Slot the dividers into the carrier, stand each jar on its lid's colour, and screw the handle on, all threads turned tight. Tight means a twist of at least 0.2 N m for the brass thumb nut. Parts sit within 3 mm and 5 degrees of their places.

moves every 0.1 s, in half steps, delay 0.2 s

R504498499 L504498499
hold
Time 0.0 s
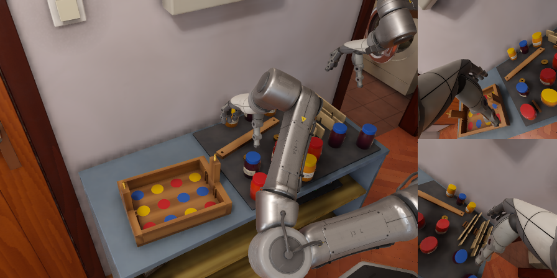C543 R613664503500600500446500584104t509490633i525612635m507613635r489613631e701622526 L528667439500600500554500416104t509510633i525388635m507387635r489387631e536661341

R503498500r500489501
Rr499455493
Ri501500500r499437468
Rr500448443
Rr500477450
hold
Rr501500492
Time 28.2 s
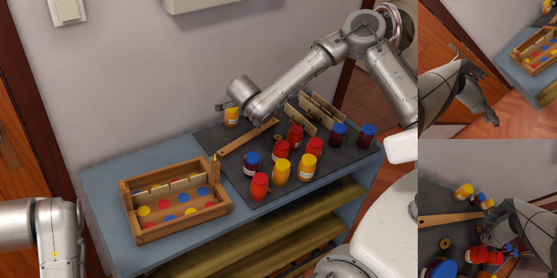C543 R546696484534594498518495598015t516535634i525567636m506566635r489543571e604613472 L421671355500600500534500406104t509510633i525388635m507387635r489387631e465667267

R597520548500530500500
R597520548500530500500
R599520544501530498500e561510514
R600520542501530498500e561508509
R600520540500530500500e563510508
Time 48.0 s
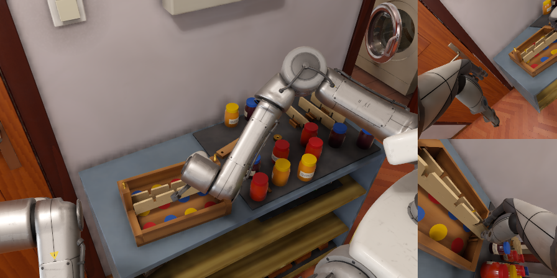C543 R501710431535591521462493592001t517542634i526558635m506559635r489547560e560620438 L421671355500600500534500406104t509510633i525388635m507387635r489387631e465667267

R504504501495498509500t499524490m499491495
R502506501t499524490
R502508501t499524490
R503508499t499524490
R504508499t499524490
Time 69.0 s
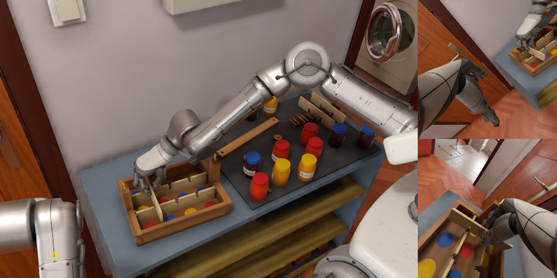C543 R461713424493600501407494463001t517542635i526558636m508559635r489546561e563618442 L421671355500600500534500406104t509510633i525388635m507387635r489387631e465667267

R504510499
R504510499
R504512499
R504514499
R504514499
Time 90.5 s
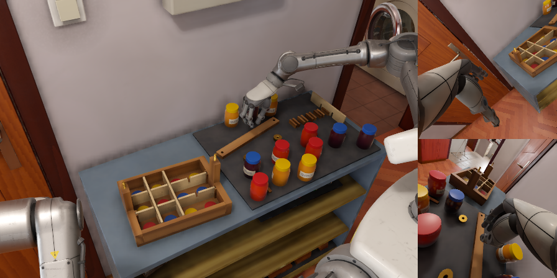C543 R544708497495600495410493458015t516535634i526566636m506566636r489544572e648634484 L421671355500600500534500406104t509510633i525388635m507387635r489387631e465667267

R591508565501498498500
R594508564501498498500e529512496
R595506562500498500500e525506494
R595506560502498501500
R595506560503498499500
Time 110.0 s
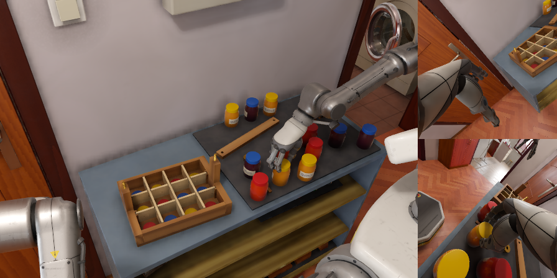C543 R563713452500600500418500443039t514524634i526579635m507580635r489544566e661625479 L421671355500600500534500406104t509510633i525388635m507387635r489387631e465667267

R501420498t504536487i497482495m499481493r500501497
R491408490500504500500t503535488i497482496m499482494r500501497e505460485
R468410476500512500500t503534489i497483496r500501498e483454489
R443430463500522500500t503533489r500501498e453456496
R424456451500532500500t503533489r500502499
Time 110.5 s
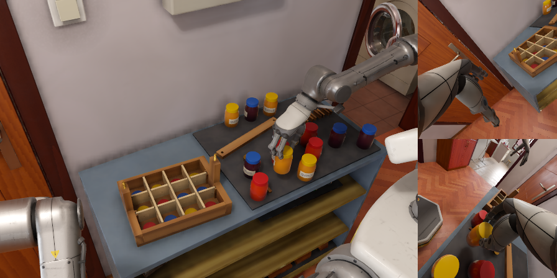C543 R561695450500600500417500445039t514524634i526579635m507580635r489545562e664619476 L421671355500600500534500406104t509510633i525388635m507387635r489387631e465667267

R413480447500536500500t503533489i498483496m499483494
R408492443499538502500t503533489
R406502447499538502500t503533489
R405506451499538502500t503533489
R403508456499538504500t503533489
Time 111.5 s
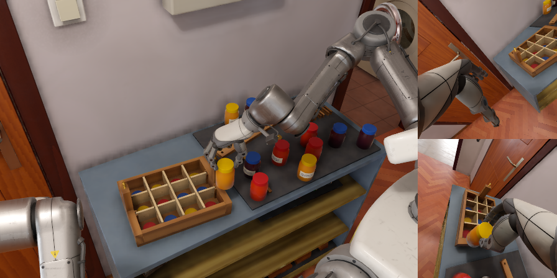C543 R512689427501600500400501507039t514524634i526579635m506580635r489547560e612615476 L421671356500600500534500406104t509510633i525388635m507387635r489387631e465667267

R399508480501538503500t503533489e391516444
R395508483501540503500t502533489e393518436
R394508487501538503500t502533489e398520429
R395508490501538503500t502533490e403524422
R396512494501538503500t502533490e408532418
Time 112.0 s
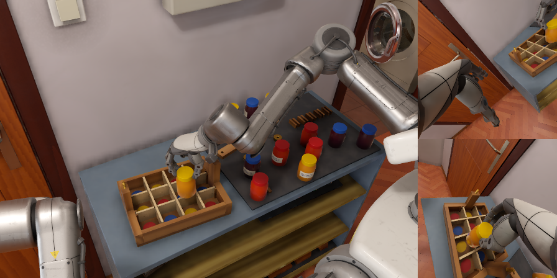C543 R484692421501600500409501542039t514524634i526579635m506580635r489547560e582618461 L421671355500600500534500406104t509510633i525388635m507387635r489387631e465667267

R396514499501536503500t502533489e412540413
R415520501501530503500t502533489e425544420
R440526502503522503500t502533489m500483495
R467522503503514503500t502534488i498482495m500482494
R488510504t502535488
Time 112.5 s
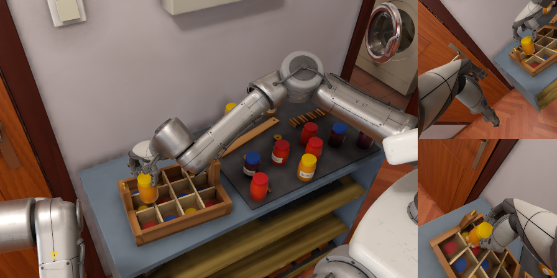C543 R458696419501600499426501568039t514524634i526579635m506580635r489547560e559625440 L420671355500600500534500406104t509510633i525388635m507387635r489387631e465667267

Rt502535488
Rt502535488
Rt502535488
Rt502535488
Rt502534488
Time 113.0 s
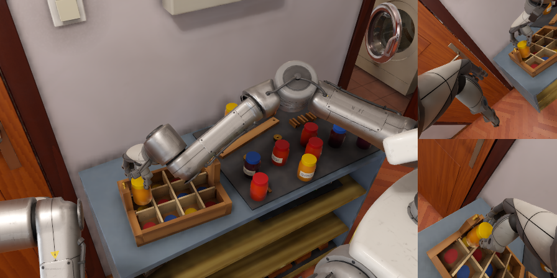C543 R454699420500600500429500571039t514524634i526579635m507580635r489547560e555629436 L421671355500600500534500406104t509510633i525388635m507387635r489387631e465667267

R502498501t502534488
Rt502534488
Rt502535488
Rt502535488
Rt502535488i497482495
Rt502532490i497483496m500484495
R501502498t501527492i498486497m500486496
R497508497t500523494i498488498m500488497
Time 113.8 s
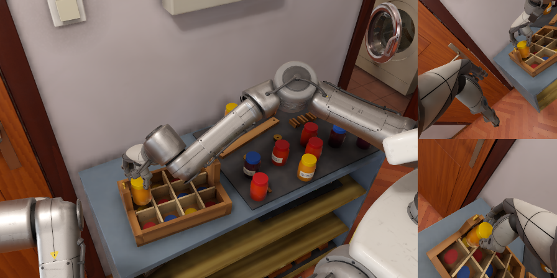C543 R454699420500600500429500570039t514524634i526579635m507580635r489547560e555629436 L421671355500600500534500406104t509510633i525388635m507387635r489387631e465667267

R499508497t500521495i498489498m500489497
R503508499t500519496i498490498m500490497
R504516499t499517496
R504526499t499517496i499491498m501491497
R503538499t499516497m501492498
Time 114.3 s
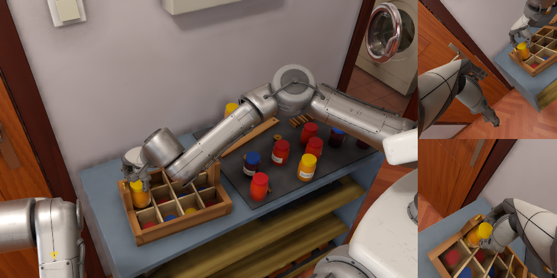C543 R453701420500600500429500571040t514523634i525579635m507580635r489547560e554631435 L420671355500600500534500406104t509510633i525388635m507387635r489387631e465667267

R503544499t499516497i499492499
R503536499t499516497e494524494
R504522501t499516497
R504512499t499516496m500493498
R504506499t499516496
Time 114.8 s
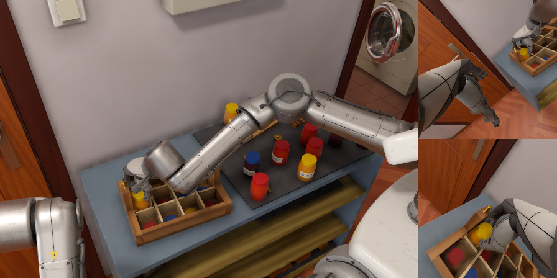C543 R453712420500600500429500571041t514523634i525579635m508580635r489547560e553637435 L420671355500600500534500406104t509510633i525388635m507387635r489387631e465667267

Rt499515497
R503502499t499515497
Rt499515497i499493498
Rt499515497
Rt499492500i500505500m500504500
Rt498488500i499507501
Rt498488500i498507501m500505500
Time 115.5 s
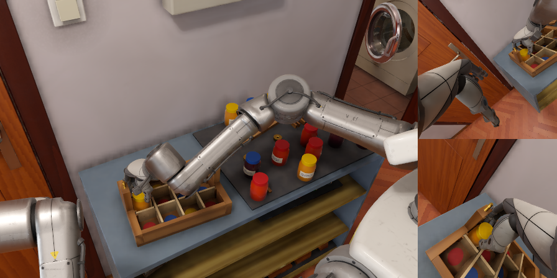C543 R453713420500600501429499571041t514522634i526579635m508580635r489547560e553638435 L421671355500600500534500406104t509510633i525388635m507387635r489387631e465667267

R503500499t499491499i499506500m500505500
Rt500499500i500504500m499505500
Rt500502500
Rt501503501i501500500
hold
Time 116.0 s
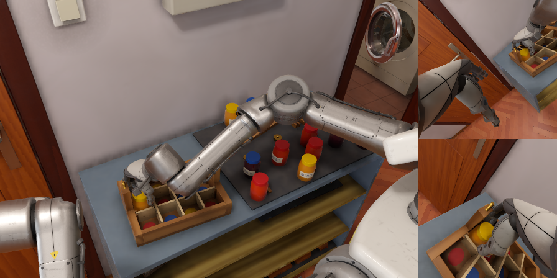C543 R453713419500600500429500571062t512510633i524588636m507587635r489547560e553639435 L421671355500600500534500406104t509510633i525388635m507387635r489387631e465667267

hold
Rt500501500
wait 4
R504496499
hold
hold
hold
R511476506500498500500r500497511
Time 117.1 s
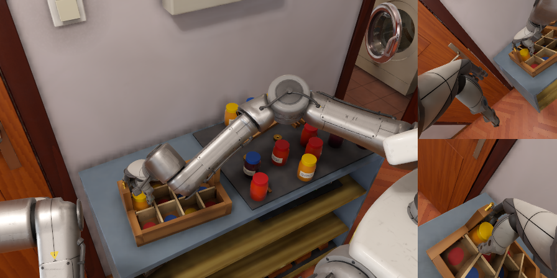C543 R453713419500600500429500571059t512513634i525588636m507588635r489547560e553638435 L421671355500600500534500406104t509510633i525388635m507387635r489387631e465667267

R519454518500496500500
R536446541500488500500r500497508
R554454562500482500500r500500502e557462572
R567468579498478499500e570466583
R571482585498476499500e578478584
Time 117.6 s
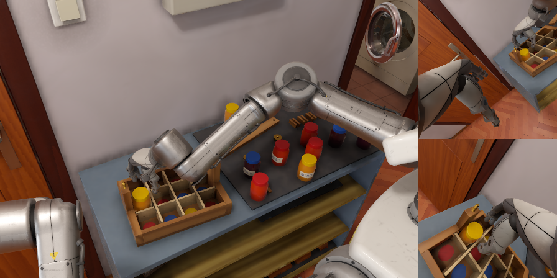C543 R457706424500600501426499567059t512513634i525588636m507588635r489543571e558633441 L420671355500600500534500406104t509510633i525388635m507387635r489387631e465667267

R573492586500476500500e582492580
R571498585500476500500e582498572
R573502586499476497500e583500564
R573502586499476497500e584500556
R571500585498476499500e584500550
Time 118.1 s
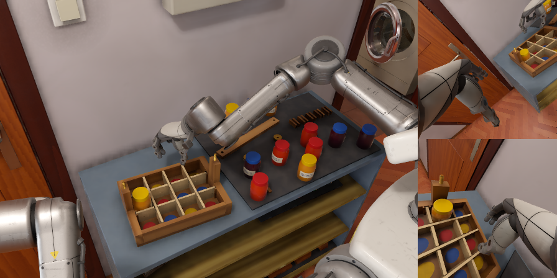C543 R475702446499600501413499550059t512513634i525588636m507589635r489544571e580627463 L421671355500600500534500406104t509510633i525388635m507387635r489387631e465667267

R571500585500476500500e582498543
R571500585500476500500e579496535
R571502585500476500500e573494527
R571500585500476500500
R571500585500476500500
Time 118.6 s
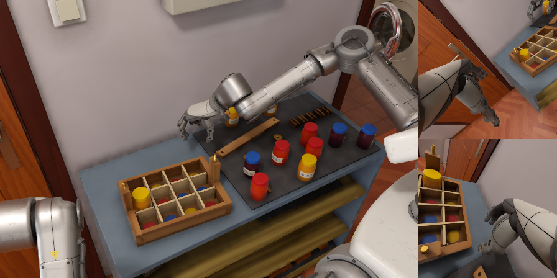C543 R495702471500600500404499526059t512513634i525588636m507589635r489544571e603626476 L421671355500600500534500406104t509510633i525388635m507387635r489387631e465667267

R573500586501476498500
R573500586501476498500
R571500585500476500500
R572500583500476500500
R572502583501476498500
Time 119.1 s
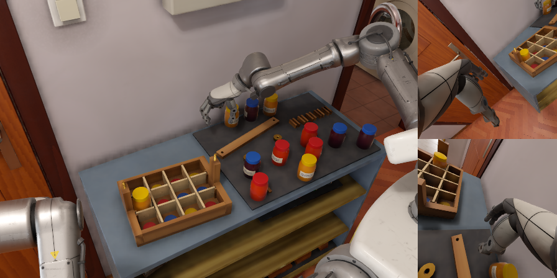C543 R514703495499600500400499504059t512513634i525588636m507589635r489544571e622625481 L421671355500600500534500406104t509510633i525388635m507387635r489387631e465667267

R572502583501476498500e526542511
R572502583500474500500e516542510
R571502585500474500500e506540506
R570504583501476498500
R564508576501478498500
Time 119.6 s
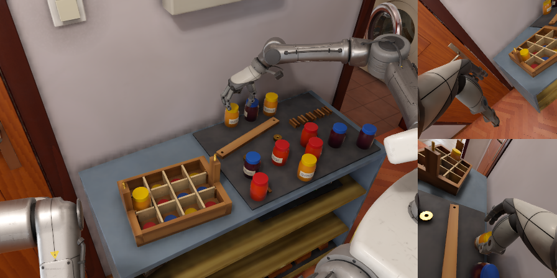C543 R533704518499600500402499482059t512513634i525588636m507589635r489544571e633636485 L421671355500600500534500406104t509510633i525388635m507387635r489387631e465667267

R552512561501482498500
R538516543501488498500
R520510522501494498500
hold
hold
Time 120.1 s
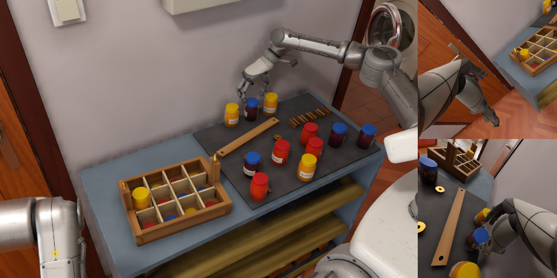C543 R546707534499600499406499466059t512513634i525588636m507589635r489544571e631645486 L421671356500600500534500406104t509510633i525388635m507387635r489387631e465667267

hold
R503498499
hold
R503502499
R503508499
R503518499
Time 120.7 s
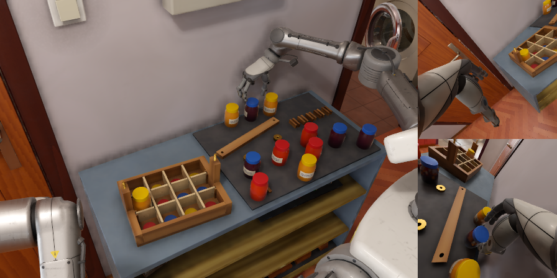C543 R547707535500600500406500466059t512513634i525588636m507589635r489544571e630645486 L421671356500600500534500406104t509510633i525388635m507387635r489387631e465667267

R503528499
R503528499
R503520499
R503510499
Re487502502
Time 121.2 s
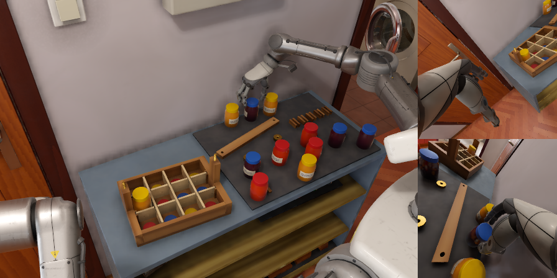C543 R547712535500600500406500466059t512513634i525588636m507589635r489544571e630648486 L421671356500600500534500406104t509510633i525388635m507387635r489387631e465667267

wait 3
R503498499
Rt500501500i500498500m500499500
R503498499t501505500i500495500m500495500
Rt501508500i500492500m500492500
R504498499t502510500i500490500m500490500
